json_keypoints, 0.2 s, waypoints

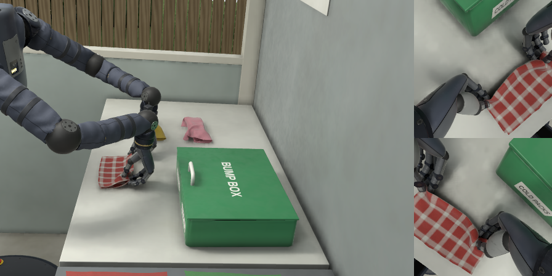R 484 -29 25, -67 -6 -74, 72 19 -66, 11, tips 15 34 124, 21 60 125, 4 61 125, -12 56 122, -28 58 109. L 475 155 22, -67 -19 -72, -74 13 66, 0, tips 15 -39 125, 22 -52 126, 3 -51 125, -12 -47 122, -28 -49 110. Base. Camera 684 -1540 832, 3 92 -39, 100 0 8
{"right": {"points": [564.1, -21.7, 114.5, 472.9, -31.7, 35.6, 495.2, -25.7, 15.2], "thumb": [15.3, 34.4, 124.1], "index": [21.2, 59.8, 125.5], "middle": [4.0, 60.8, 125.2], "ring": [-12.3, 55.8, 121.8], "little": [-27.7, 57.7, 108.8]}, "left": {"points": [555.8, 178.4, 108.1, 468.0, 156.4, 28.7, 482.8, 153.9, 15.5], "thumb": [15.1, -38.8, 125.3], "index": [22.5, -52.3, 126.0], "middle": [3.4, -51.3, 125.2], "ring": [-12.3, -47.1, 121.9], "little": [-27.7, -49.1, 109.6]}, "base": [0.0, 0.0, 0.000]}

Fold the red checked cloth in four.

{"right": {"points": [561.1, -22.7, 112.6, 474.4, -31.3, 29.4, 488.9, -27.3, 16.3], "thumb": [17.4, 52.5, 117.8], "index": [20.2, 49.3, 121.9], "middle": [4.0, 55.9, 123.1], "ring": [-12.3, 54.3, 121.8], "little": [-27.7, 57.2, 108.8]}, "left": {"points": [555.7, 176.5, 109.2, 468.3, 155.7, 29.0, 483.2, 153.2, 15.9], "thumb": [16.7, -60.8, 116.5], "index": [20.2, -40.0, 120.8], "middle": [4.1, -46.1, 122.5]}, "base": [-0.1, 0.0, -0.001]}
